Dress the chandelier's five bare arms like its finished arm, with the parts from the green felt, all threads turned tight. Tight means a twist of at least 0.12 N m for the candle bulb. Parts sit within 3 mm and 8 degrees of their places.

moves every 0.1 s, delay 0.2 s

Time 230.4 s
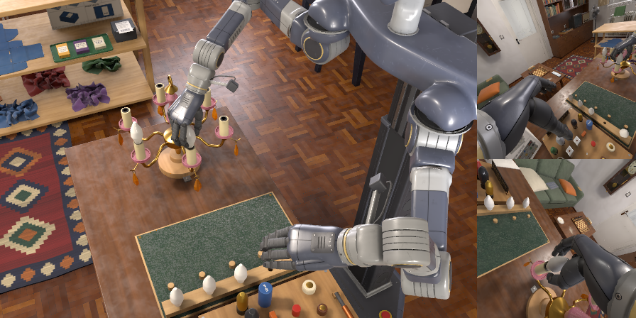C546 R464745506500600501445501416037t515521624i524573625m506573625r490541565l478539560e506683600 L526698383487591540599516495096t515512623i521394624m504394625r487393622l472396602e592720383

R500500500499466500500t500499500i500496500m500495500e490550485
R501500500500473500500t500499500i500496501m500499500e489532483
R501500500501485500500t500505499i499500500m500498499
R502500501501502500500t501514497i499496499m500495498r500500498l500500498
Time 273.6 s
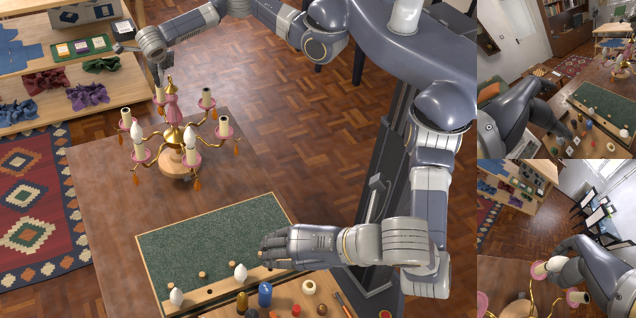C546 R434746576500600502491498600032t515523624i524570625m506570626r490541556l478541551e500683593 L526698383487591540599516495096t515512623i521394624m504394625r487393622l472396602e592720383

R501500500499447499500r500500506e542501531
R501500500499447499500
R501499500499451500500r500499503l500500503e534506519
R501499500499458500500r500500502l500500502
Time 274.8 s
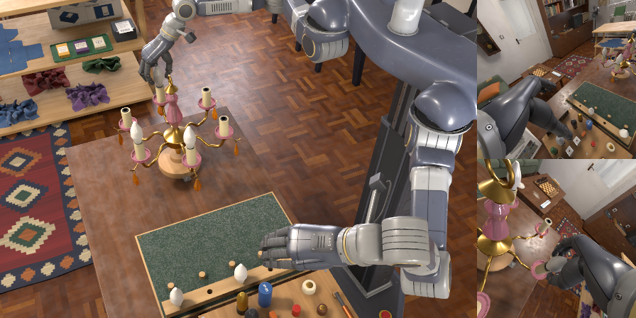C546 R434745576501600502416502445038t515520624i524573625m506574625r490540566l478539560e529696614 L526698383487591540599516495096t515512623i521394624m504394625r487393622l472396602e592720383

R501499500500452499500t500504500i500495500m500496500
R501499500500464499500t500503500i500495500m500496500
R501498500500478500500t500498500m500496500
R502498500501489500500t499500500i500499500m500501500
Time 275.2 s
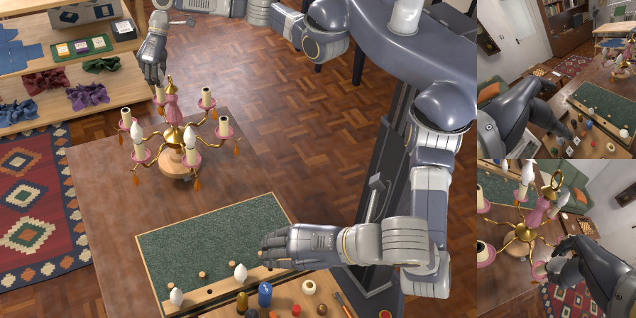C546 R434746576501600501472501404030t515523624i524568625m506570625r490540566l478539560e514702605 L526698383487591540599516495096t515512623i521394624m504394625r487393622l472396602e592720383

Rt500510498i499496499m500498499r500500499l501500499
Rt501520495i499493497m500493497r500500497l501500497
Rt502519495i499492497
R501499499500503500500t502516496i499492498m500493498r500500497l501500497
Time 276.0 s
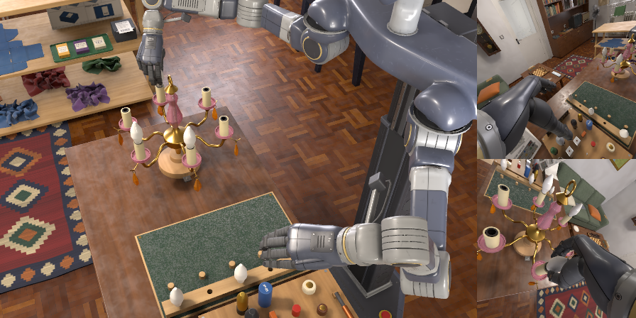C546 R434746576501600501486502401026t515525624i524566625m506567625r490540562l479539555e510701602 L526698383487591540599516495096t515512623i521394624m504394625r487393622l472396602e592720383

R502499500500548501500l500500498
R501499500500544501500t502518495i498491497m499492497r500501498l500501498e528491514
R501499500500542502500t502520494i498490497m499490497
R502499500500540501500t503522494i498489497l500501499
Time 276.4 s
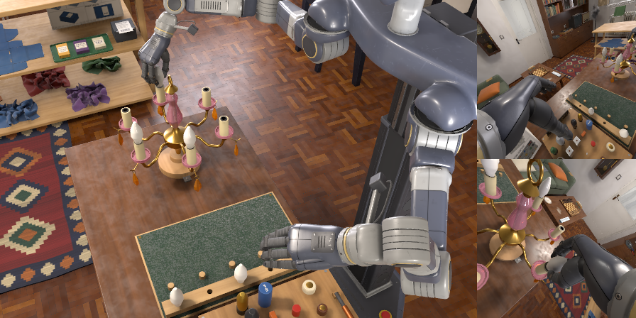C546 R434746576501600502429502429026t515526624i524566625m507567625r491540558l479540553e525702612 L526698383487591540599516495096t515512623i521394624m504394625r487393622l472396602e592720383

R502499500500539501500r499501499l500501499
R501499500500539501500m500490496
R501499500500540501500t502521494m500489496r499501499l500501500
R501499500500542500500
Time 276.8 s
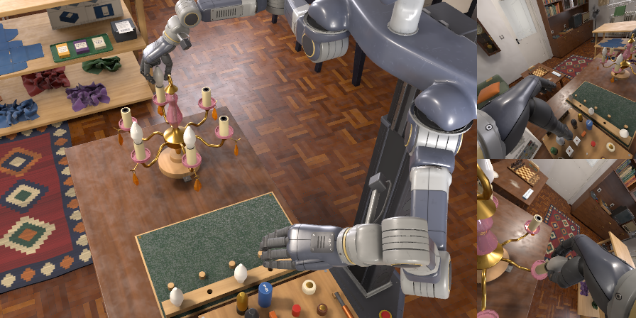C546 R434746576501600502401501484025t515527624i523566625m506567625r490541557l479541551e530695615 L526698383487591540599516495096t515512623i521394624m504394625r487393622l472396602e592720383

R501499500500547500500
R501499501501553501500r500502499e458495477
R502499501501555501500
R502499501501555501500e456501467
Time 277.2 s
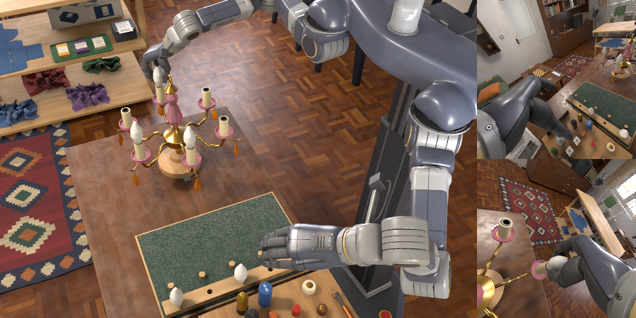C546 R434746575501600501412500547025t516527624i523566625m506567625r490542556l478542551e521692611 L526698383487591540599516495096t515512623i521394624m504394625r487393622l472396602e592720383

R502499501500554501500
R502499501501549501500t501514497i499492498m500493498e465499465
R502499500501536500500t500503499i500498499m500498499e475488472 Le499499501
R503498500500519500500t500499500i500501500m500501500e486484483
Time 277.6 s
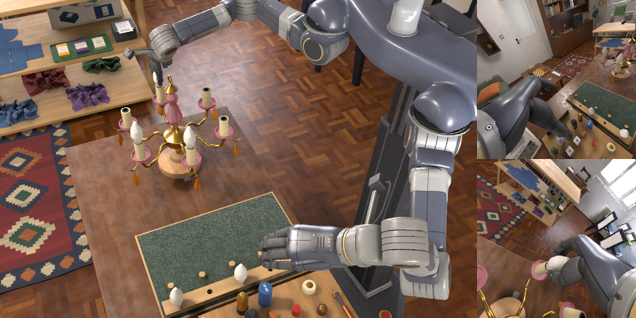C546 R434746576500600501476499597025t516527624i524566625m506567625r490543556l478542551e503693597 L526698382487591540599516495096t515512623i521394624m504394625r487393622l472396602e592720383

R503498500500500500500t500498500i500503500m500502500e497485496
R502498500500482500500t500497500i499503500m500503500e508489509
R502499501500463499500t500496500i500505500m500504500r500499501l500500501
R502500501500451499500t499496500i500504500r500498504l501498503
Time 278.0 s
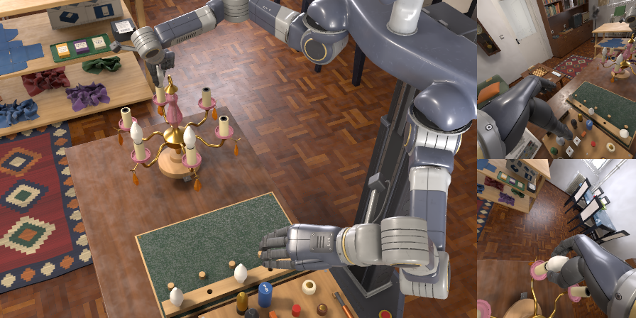C546 R434746576501600502507498600029t516524624i524569626m506569625r490543556l478542551e497687590 L526698383487591540599516494096t515512623i521394624m504394625r487393622l472396602e592720383

R501500500499447499500t499498500i500502500l501497504
R500499499499446499500r500498506l500499504e540500531
R501499499499446499500r500499505l500499502
R501499500499448500500r500500504l500500502e540503523
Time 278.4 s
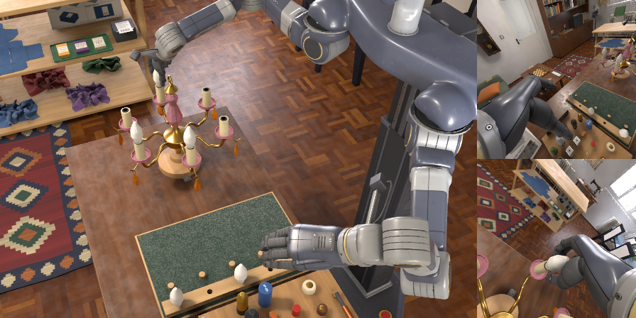C546 R434746576501600502443499582038t515520624i524573626m506573625r490541559l479540554e510684603 L526698383487591540599516495096t515512623i521394624m504394625r487393622l472396602e592720383

R501499500499453500500r500500502
R501498500499459500500r500500502l501500502
R500499500499462500500
R500499500499462500500l500500502
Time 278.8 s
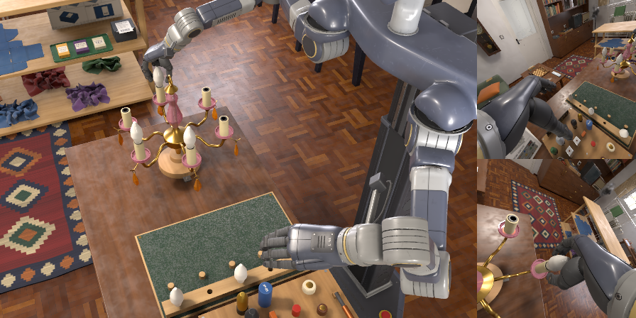C546 R435746576502600503402501519038t515520624i524573626m506573625r490541564l478539557e526686613 L526698383487591540599516495096t515512623i521394624m504394625r487393622l472396602e592720383

R500499501499462500500r500500501l500500502
R501499501499461500500
R501499500500459500500e482528490
R501500500500457499500t500504500i500495500m500496500
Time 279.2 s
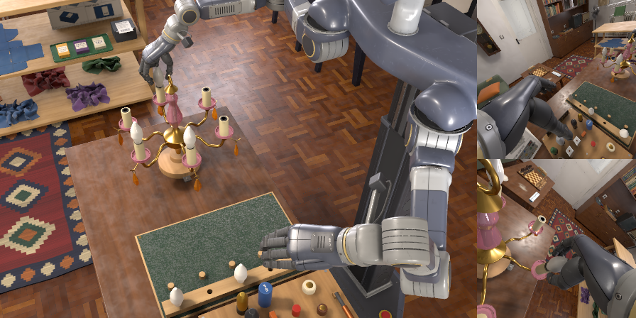C546 R434746576501600502408502461038t515520624i524573626m506573625r490540566l478539559e530694615 L526698383487591540599516495096t515512623i521394624m504394625r487393622l472396602e592720383

R501501500500452499500t500505500m500495500
R501499500500450499500i500495500m500495500
R501499500500461500500t500504500i500495500m500495500e463491477
R501498500500477500500t500505499i500497499m500498499r500500499l500500499
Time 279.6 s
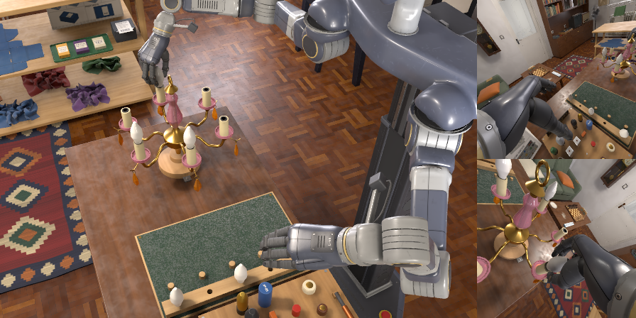C546 R434746576501600502452502412031t515523624i524569626m506570625r490540566l478539560e519703608 L526698383487591540599516495096t515512623i521394624m504394625r487393622l472396602e592720383

R502498500501496500500t501514496i499494498m500495497r500500497l501500497
R502498500501514500500t501522493i499490497m500491496
R502498500501533501500t502522493r500500497l501501497e529504520
R502498500501547501500t502522494i499489497m500490497r500500497
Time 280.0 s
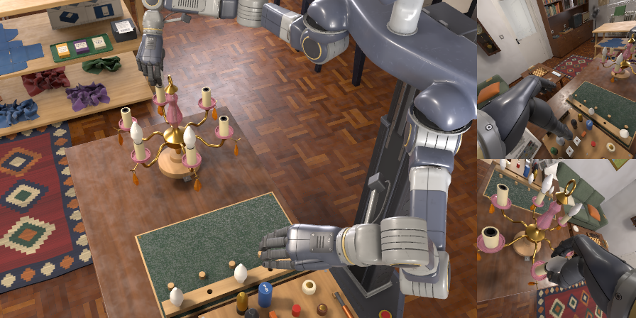C546 R434746576501600501487501401027t516525624i524566625m506567625r490540565l479539559e510701602 L526698383487591540599516495096t515512623i521394624m504394625r487393622l472396602e592720383

R502498500500549501500i498489497r500500497l500500498e536499520
R502498499500545502500m499489496r500500497l500500498
R501498499501542502500t504521494r500500497l500500498e521484511
R501498499500540501500
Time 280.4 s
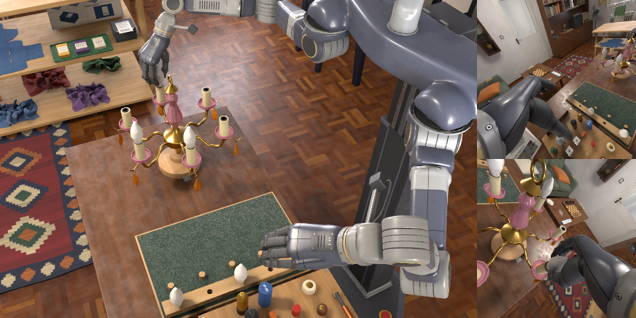C546 R434746576501600502432502427025t514527624i524566625m506567625r490540561l479540555e524702611 L526698383487591540599516495096t515512623i521394624m504394625r487393622l472396602e592720383

R501498500500539501500m500489496r500501497l500501498
R501498500501539501500
R502498500501540501500
R502498500501541501500r500501499l500501499
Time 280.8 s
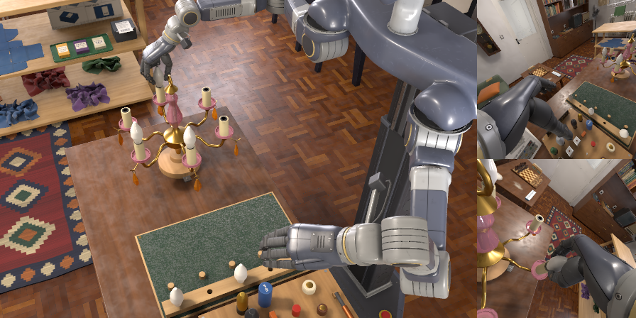C546 R434746576501600501402501480025t515527624i524566625m505567625r490540558l479540553e530695615 L526698383487591540599516495096t515512623i521394624m504394625r487393622l472396602e592720383

R501498500501546501500
R501498500501552501500
R501498500502554501500r499501499e455497472
R501498500502554501500
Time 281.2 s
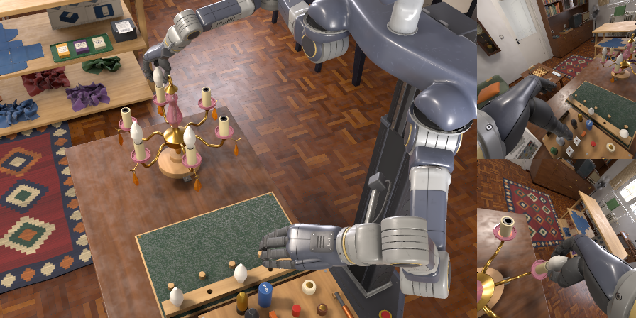C546 R434746576501600501410500544025t515527624i524566625m506567625r490542556l478542551e522690611 L526698383487591540599516495096t515512623i521394624m504394625r487393622l472396602e592720383

R501498500501555500500e456503463
R501498500501552500500t502516495i499491497m500492497
R502498500502539500500t501505499i499497499m500497499e472498470
R502498500501525500500t500499500i500501500m500501500e483488479 Le499499500
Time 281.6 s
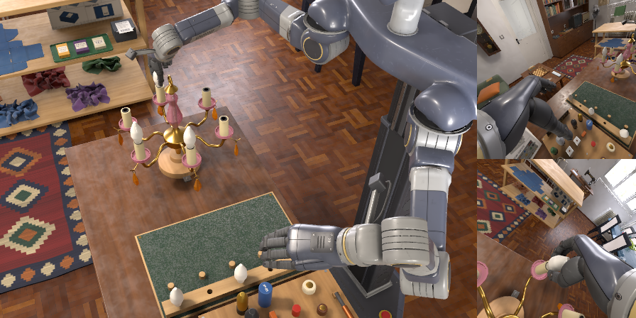C546 R434747576500600500472500596025t516527624i524566625m506567625r490542556l478542551e504691598 L526698383487591540599516495096t515512623i521394624m504394625r487393622l472396602e592720383

R502497500501513500500t500498500i500502500m500502500
Rt500497500i500503500m500503500
Rt500496500i500504500m500504500
R501499501t500496500i500504500r500499504l501498503
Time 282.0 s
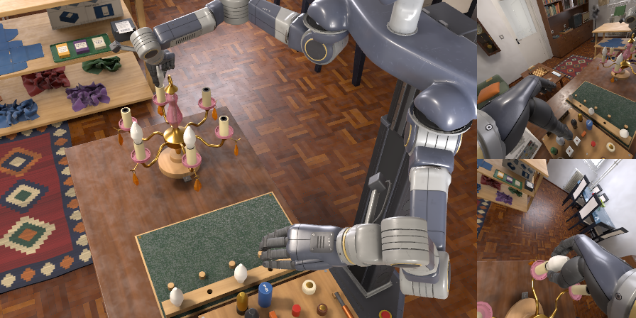C546 R434746576500600502514498599029t515525624i524569625m506569625r490542556l478542551e496689589 L526698383487591540599516495096t515512623i521394624m504394625r487393622l472396602e592720383

Rl500499503
Rt500499500r500500505l501498505
R501500500500496500500r500499505l500499503
R502499500500489500500m501501500r500500504l500500503
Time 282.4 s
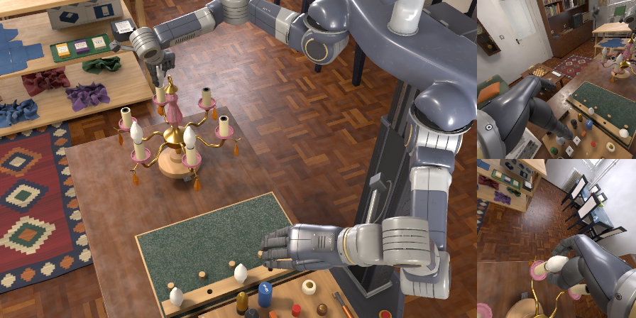C546 R434746576500600502514498599037t515521624i524573625m506573625r490541559l478540553e496689589 L526698383487591540599516495096t515512623i521394624m504394625r487393622l472396602e592720383

R502498501500477500500r500500502l500500502e513492515
R501499501499462499500r500500502
R502500500499453499500l501500501e528491528
R502499500500451499500l501500501
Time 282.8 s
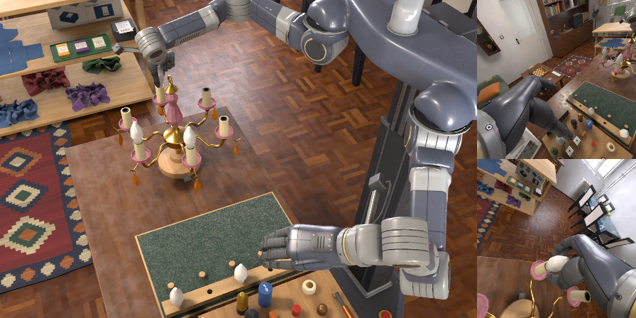C546 R434746576500600502495498600038t515520624i524573625m506573625r490541564l478540557e499687593 L526698383487591540599516495096t515512623i521394624m504394625r487393622l472396602e592720383

R502500500500451499500r500499501e535496527
R501500500499451499500l500499501
R501499500499453500500e537505522
R501499500499456500500e531503516
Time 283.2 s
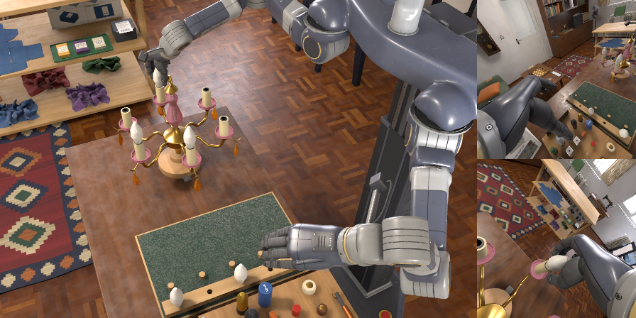C546 R435746576501600502429499570038t515520624i524573625m507574625r490541565l479540559e514684606 L526698383487591540599516495096t515512623i521394624m504394625r487393622l472396602e592720383

R500499500499459500500e524500511
R500499501499461500500
R500499501499463499500
R500499501499464499500
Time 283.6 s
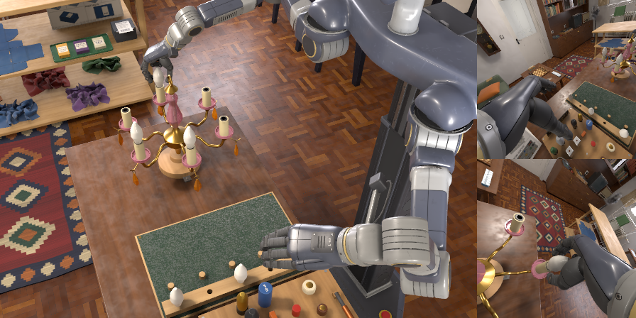C546 R435746575501600503400501509038t515520624i524574625m507574625r490540566l478539559e527685613 L526698383487591540599516495096t515512623i521394624m504394625r487393622l472396602e592720383

R500499501499463500500
R501499501499462500500e487533493
R501500500500458499500e478531487
R501501500500453499500t500502500i500497500m500497500
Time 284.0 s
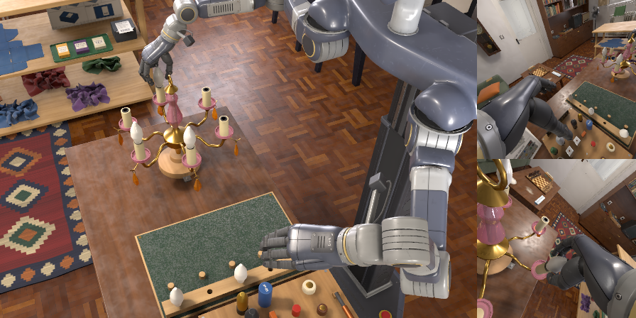C546 R434746576501600502411502454038t515520624i524574625m507574625r490540566l478539559e529694614 L526698383487591540599516495096t515512623i521394624m504394625r487393622l472396602e592720383

R501500500500450499500t500504500i500495500m500495500
R501499500500451499500t500504500i500495500m500495500
R501498499500462500500t500504500i499495500m500495500
R501498499500475500500t500499500i499498500m500498500
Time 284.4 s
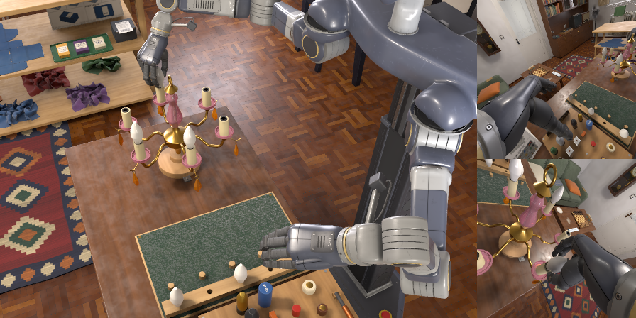C546 R434746576501600502462502408034t515522624i524571625m507571625r490540566l478539559e516703607 L526698383487591540599516495096t515512623i521394624m504394625r487393622l472396602e592720383

R502498500501493500500t500505499i499498499m500498499e491493494
R502498501502510500500t500515496i499495498m499495497r500500497l501501498
R502499501501526501500t501524493i499491497m499491496
R501499501501540501500i499490497m499490496r500500497l501501497e536507525
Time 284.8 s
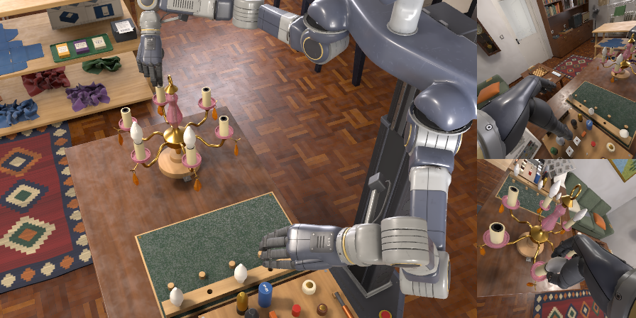C546 R434746575501600501499501400029t516522624i523567625m507567625r490540566l478539559e506700599 L526698383487591540599516495096t515512623i521394624m504394625r487393622l472396602e592720383

R501498500501547501500t504522494m500489496r500500497
R501498500500548502500i499490497l501500498
R501498500500541502500t508521494r500500497l500500498e527494514
R501498500500531501500i498491498m499488496l500500498
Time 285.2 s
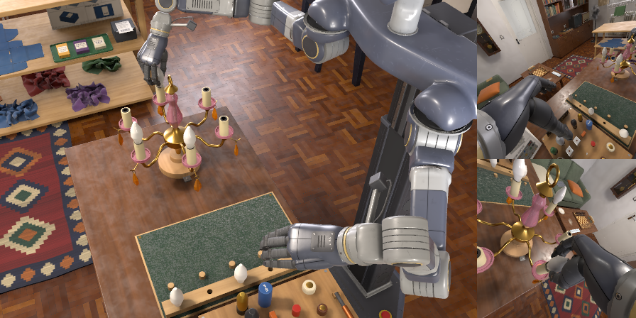C546 R434747576501600502448503415025t511526623i524565624m506567625r490540562l479540556e520703609 L526698383487591540599516495096t515512623i521394624m504394625r487393622l472396602e592720383

R500498501500526501500t510521494r500501497l500500498
R500498501500525501500e506487504
R501497500500525501500t512521494r500501498l500501498
R502497500500525501500
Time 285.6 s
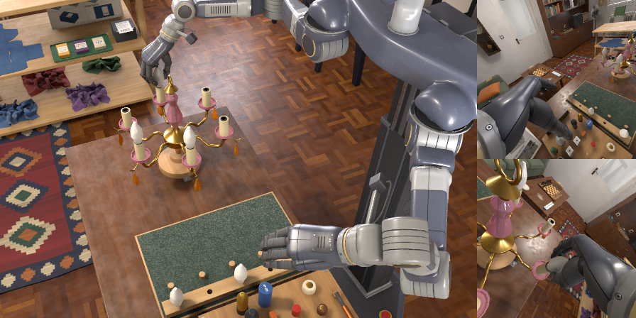C546 R434747576501600502412502452024t510527623i524565625m506567625r490540559l479540554e529700614 L526698383487591540599516495096t515512623i521394624m504394625r487393622l472396602e592720383

R502497498500525501500t514520494i497489496r500501498e497484500
R502497499500525500500
R502497498500525500500t514519494m500491496r500501499l500501499
R502497497500525501500
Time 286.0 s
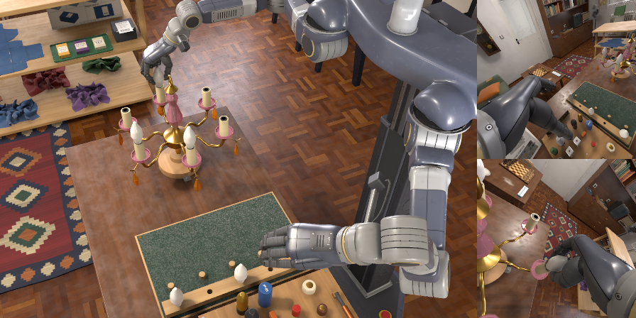C546 R434747576500600502401500487023t510527623i524566625m506565625r490541557l478541552e530694615 L526698383487591540599516494096t515512623i521394624m504394625r487393622l472396602e592720383

R502496495500517501500t514518494i498487496m500494497r499502499
hold
Rt515518495i498486496m499497499
hold
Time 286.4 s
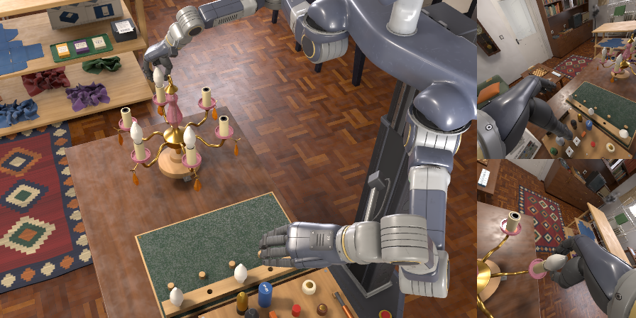C546 R434747578500600502402500520020t511529623i523567625m506561623r490542556l478542551e527691614 L526697383487591540599516494096t515512623i521394624m504394625r487393622l472396602e591720383

Rt513515495i498488496
Rt506506499i499495499m500499500
Rt500499500i500500499m501501500
R501496493t500498500i500502500m501502500
R501495493t501497500i500503500m501503500
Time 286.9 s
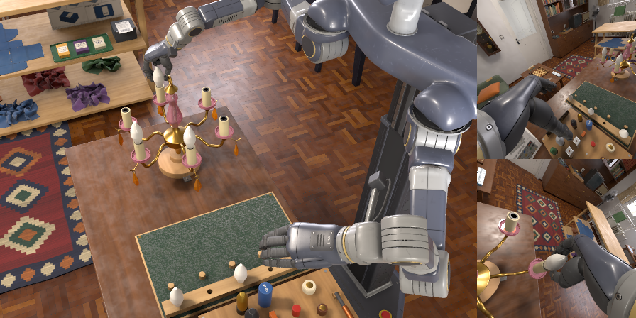C546 R434747578500600503402500520021t510528623i524567625m505561623r489543556l478542551e527691614 L526698383487591540599516494096t515512623i521394624m504394625r487393622l472396602e592720383

R501492495t502497499i500503500m500503499
R502487496t503499500m500503499r500499502l500499501
R502477498t504492501i500507500m500510500r500498504l501498503e497486498
R502466500t504492501i500506500m500511501r501497505l501498506e498480498
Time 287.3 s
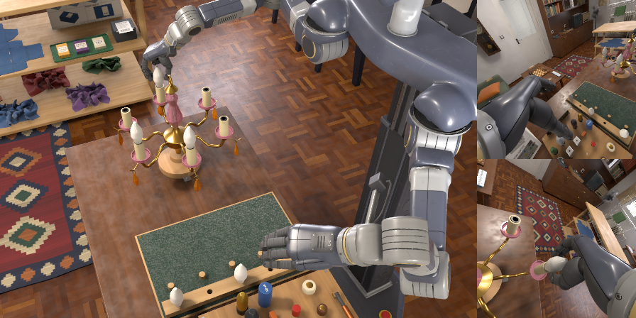C546 R434744576500600502402499520031t511523623i524571625m506568624r489543556l478542551e527690613 L526698383487591540599516495096t515512623i521394624m504394625r487393622l472396602e592720383

R503456499t502494501m500508501r500499506l500500504e498478497
R504452496m500502501r500500504l500500502e498476496
R507452487r500501503l500500502e496475494
R510455478m500499500r500500502e493481493
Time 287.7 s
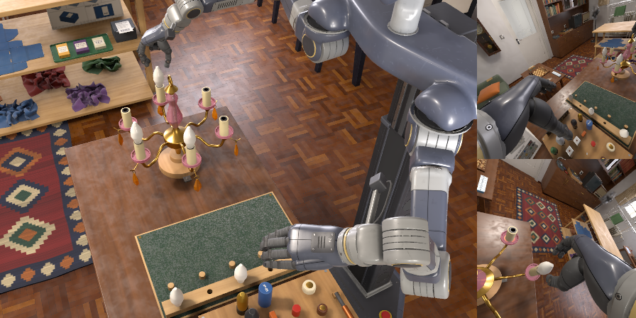C546 R435728575500600502402500520047t515516624i524577625m506578625r490541562l478540556e527682613 L526698383487591540599516495096t515512623i521394624m504394625r487393622l472396602e592720383

R515464468m500499500r500500502e487492492
R519474459l501500501e481502491
R521486455r500499501e478503489
R521495453l501500501e474508487
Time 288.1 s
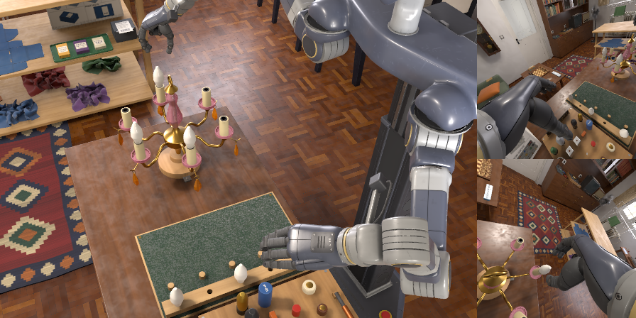C546 R440710563500600502402499520047t514516624i524577625m506577625r490541565l478540558e524675610 L526698383487591540599516495096t515512623i521394624m504394625r487393622l472396602e592720383

R521502452l500499501e471507483
R522507452499500499500e473501481
R522509453e472501478
R522511453e468506473
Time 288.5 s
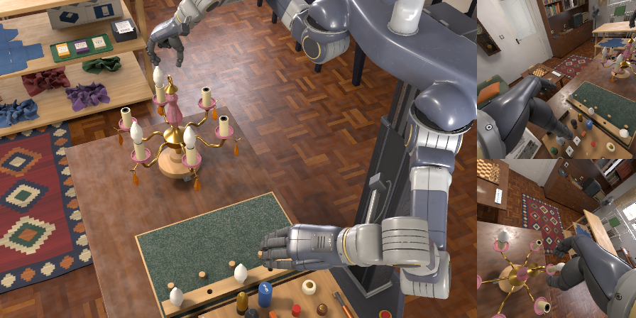C546 R449709542500600502402500520046t514516624i524577625m506577625r490540566l479539559e514677604 L526698383487591540599516495096t515512623i521394624m504394625r487393622l472396602e592720383

R521513453e467508469
R521514454500500500500e468508465
R521515454e470506461
R521516454e474497459
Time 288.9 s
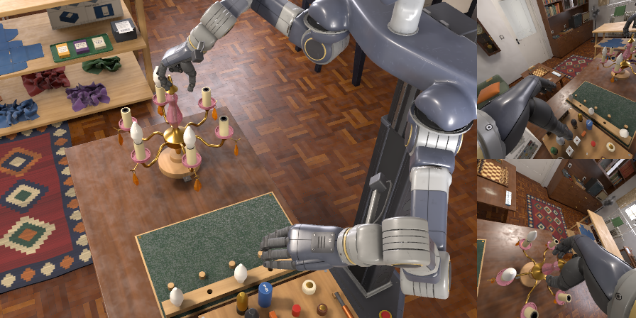C546 R459715521500600501402500520046t514516624i524577625m506577625r490540566l478539559e501679593 L526698383487591540599516495096t515512623i521394624m504394625r487393622l472396602e592720383

R521517455499500500500e480488458
R521517455e483485456
R521518455e486485451
R520519456e489488450
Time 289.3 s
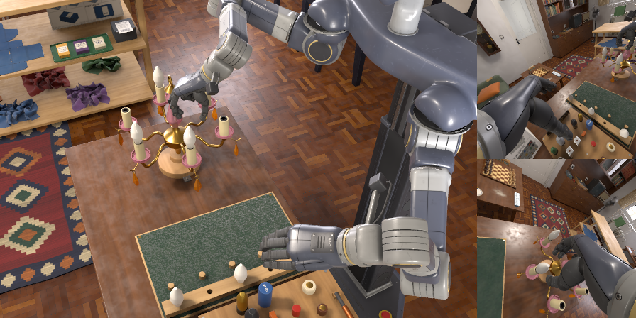C546 R468722500500600501402500521046t514516624i524577625m506577625r490540566l478539559e489677575 L526698382487591540599516495096t515512623i521394624m504394625r487393622l472396602e592720383

R520521457e492492449
R520521457e494500448
R520521457499500500500e496510448
R519523458e499516450
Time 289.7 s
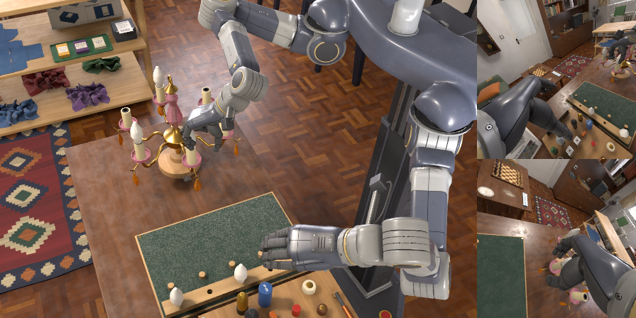C546 R477731480500600501402500521046t514516624i524577625m506577625r490540566l478539559e484672552 L526698382487591540599516495096t515512623i521394624m504394625r487393622l472396602e592720383

R519523459e503517451
R519524459e507519451
R519525459e510519454
R519527460e514520455
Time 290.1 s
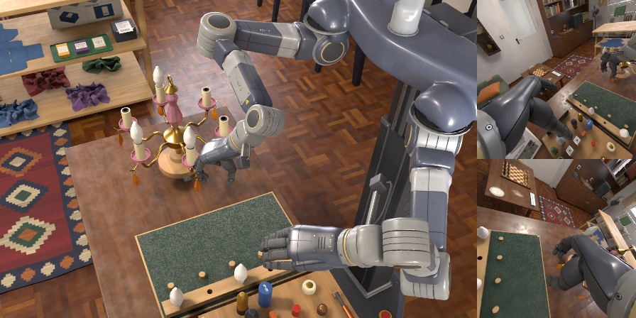C546 R485742460500600501402500521046t514516624i524577625m506577625r490540566l478539559e484678529 L526698382487591540599516495096t515512623i521394624m504394625r487393622l472396602e592720383

R518529461e517519458
R517531463
R516533465
R515536468
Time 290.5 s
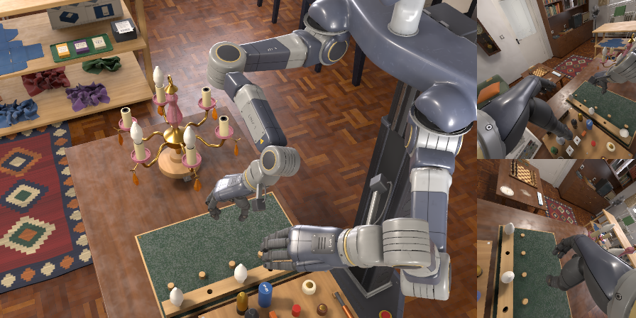C546 R494755442500600501402500521046t514516624i524577625m506577625r490540566l478539559e491686509 L526698382487591540599516495096t515512623i521394624m504394625r487393622l472396602e592720383

R513537474
R509537481
R505529490
R502519497
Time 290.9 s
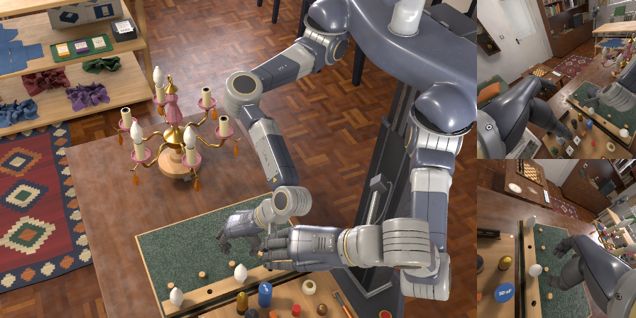C546 R500772428500600501402500521046t514516624i524577625m506577625r490540566l478539559e501698495 L526698382487591540599516495096t515512623i521394624m504394625r487393622l472396602e592720383

R501509500
hold
R500500502499500500500
hold
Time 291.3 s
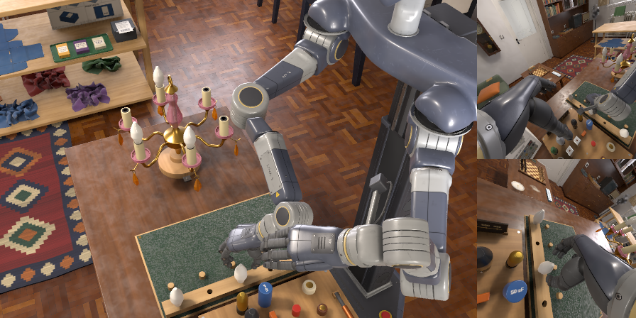C546 R501779426500600501402500521046t514516624i524577625m506577625r490540566l478539559e505704491 L526698382487591540599516495096t515512623i521394624m504394625r487393622l472396602e592720383

hold
R501504502
R501511502
R500520502
